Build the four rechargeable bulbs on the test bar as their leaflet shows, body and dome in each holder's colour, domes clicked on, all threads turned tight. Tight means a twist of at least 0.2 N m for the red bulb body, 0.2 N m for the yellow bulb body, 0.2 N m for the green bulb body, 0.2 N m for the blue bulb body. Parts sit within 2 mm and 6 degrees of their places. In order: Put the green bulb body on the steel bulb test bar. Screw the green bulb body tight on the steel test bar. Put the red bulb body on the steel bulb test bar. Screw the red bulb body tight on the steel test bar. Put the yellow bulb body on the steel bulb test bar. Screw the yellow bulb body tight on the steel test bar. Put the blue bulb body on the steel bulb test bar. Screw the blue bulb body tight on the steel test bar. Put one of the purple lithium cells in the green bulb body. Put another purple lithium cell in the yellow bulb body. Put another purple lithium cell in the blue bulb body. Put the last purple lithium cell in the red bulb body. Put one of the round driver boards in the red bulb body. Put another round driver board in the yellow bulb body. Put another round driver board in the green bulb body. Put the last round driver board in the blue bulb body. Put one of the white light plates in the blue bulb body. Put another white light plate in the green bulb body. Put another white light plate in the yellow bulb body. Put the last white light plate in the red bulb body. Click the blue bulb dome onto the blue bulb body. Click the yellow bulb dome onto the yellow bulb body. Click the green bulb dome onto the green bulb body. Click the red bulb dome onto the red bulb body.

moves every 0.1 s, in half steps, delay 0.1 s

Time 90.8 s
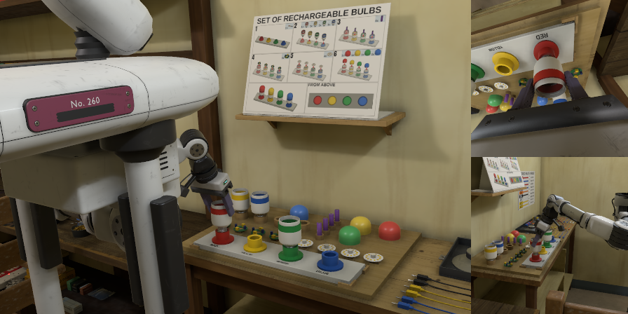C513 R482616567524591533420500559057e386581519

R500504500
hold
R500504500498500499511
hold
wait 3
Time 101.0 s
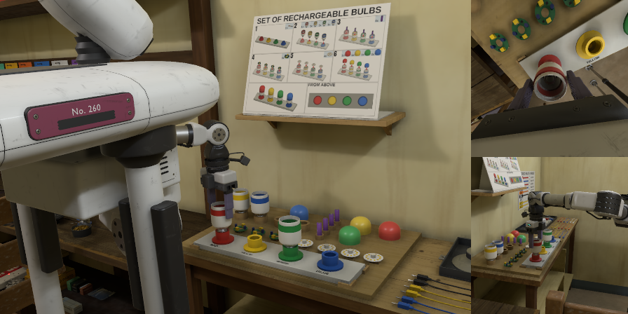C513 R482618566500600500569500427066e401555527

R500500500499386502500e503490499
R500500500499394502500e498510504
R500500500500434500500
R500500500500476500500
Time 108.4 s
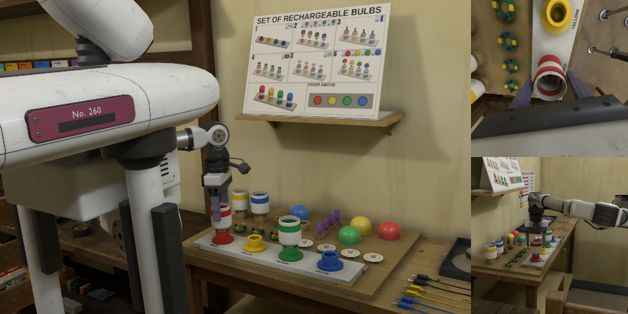C513 R482619566500600500482500402066e400564529

R500500500499388502500
R500500500502388501500
R500500500502388501500
R500498500500388500500
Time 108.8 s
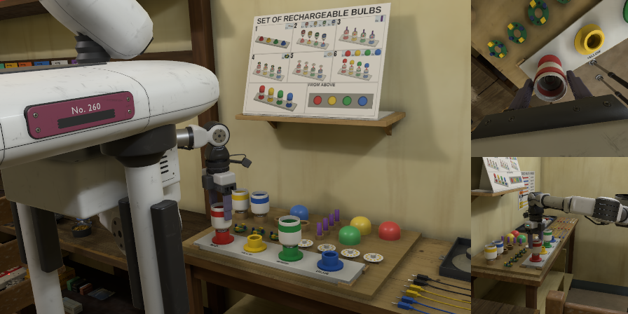C513 R482619566500600500560500420066e401559529

R500498500500388500500
R500500500500388500500
R500500500500388500500
R500500500500388500500e501494498
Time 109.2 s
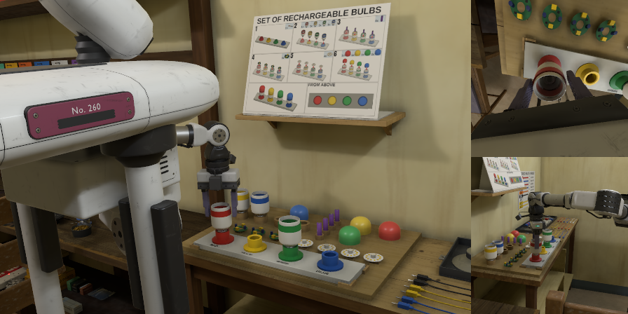C513 R482619566500600500599500489066e402553527

R500500500500388500500e497510501
R500500500500388500500
R500498500499388502500e502498501
R500498500499388502500e497504501
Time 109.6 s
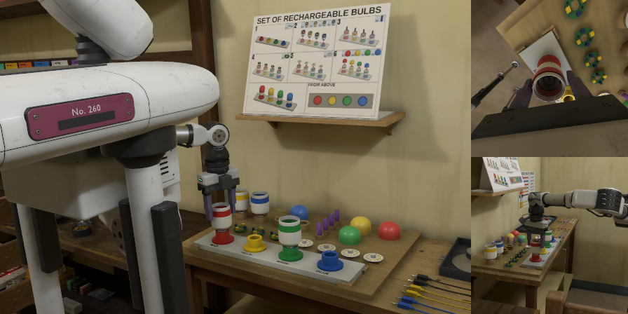C513 R482619566500600500576500565066e402552527

R499502502500388500500
R500500500500396500500
R500498500500434500500
R500500500500474500500
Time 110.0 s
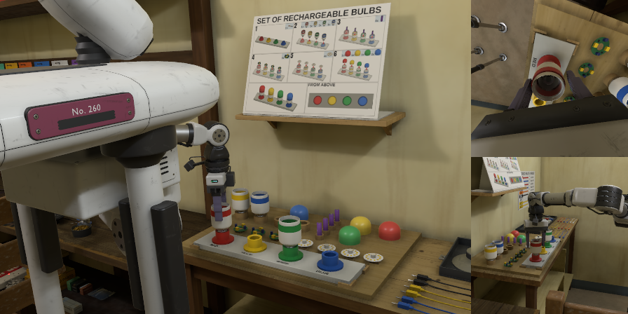C513 R482619566500600500499500600066e403548526

hold
hold
R500500500500500500486
Re498510504
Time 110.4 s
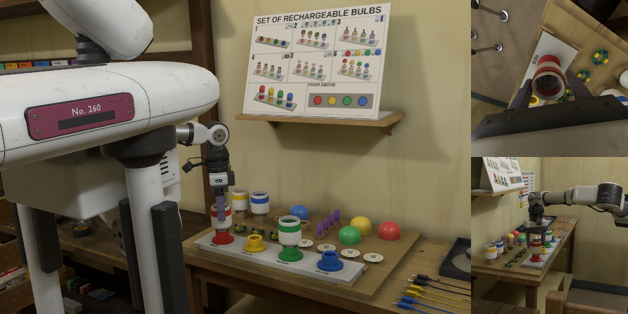C513 R482619566500600500494500600066e403548526

R500500500
hold
hold
hold
R501500503502508501500
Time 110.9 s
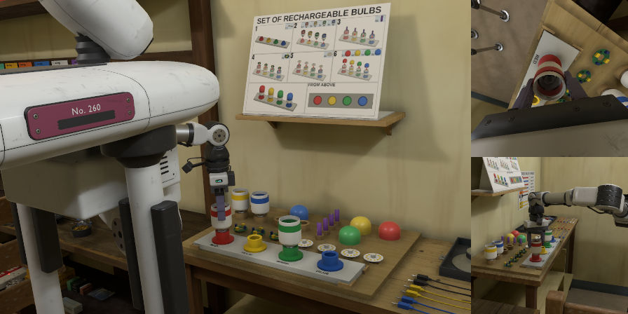C513 R482619566500600499494501600056e402550526

R501500503502546501500
R501500503500588500500
R501500503501608498500
R501500503501612498500
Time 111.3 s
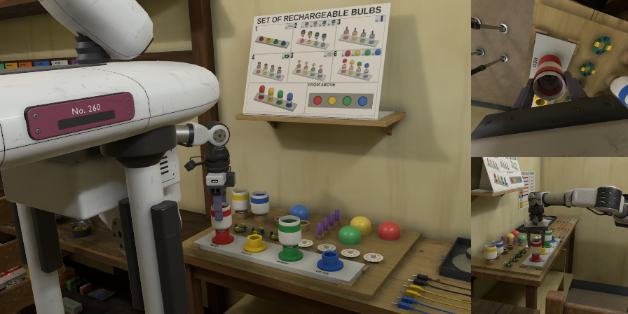C513 R482619566500600499525501597056e402552527

R501500503501612498500
R501500503501614498500
R501500503501614498500
R501500503501612498500
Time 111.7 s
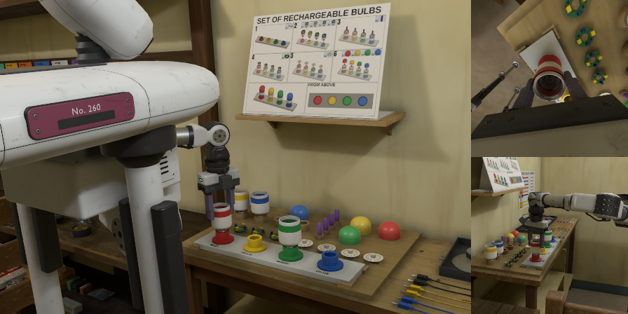C513 R482619566499600500588501548056e401557528

R501502503499612497500
R501502503499614497500e496530505
R502502501499614497500
R502502501499612497500
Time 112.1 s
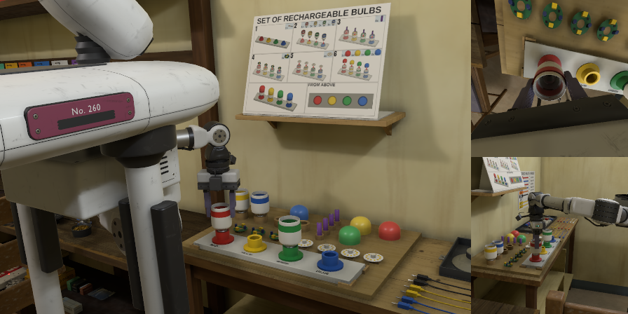C513 R482619566499600500595501469056e401562529

R502502501499612497500
R502502501499614497500
R502502501499612497500
R502502501497612497500
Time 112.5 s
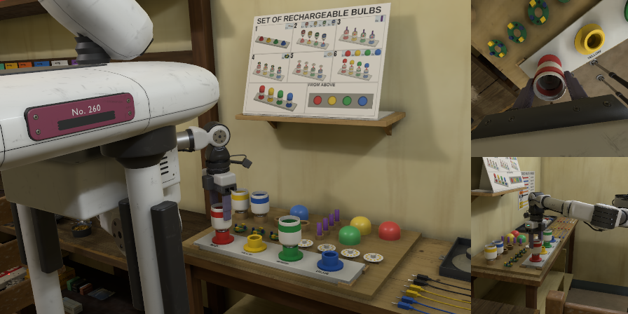C513 R482619566499600501542501409056e400567530

R502502501496612498500
R500502500498612499500
R500502500498612499500e504526506
R502502501498612499500
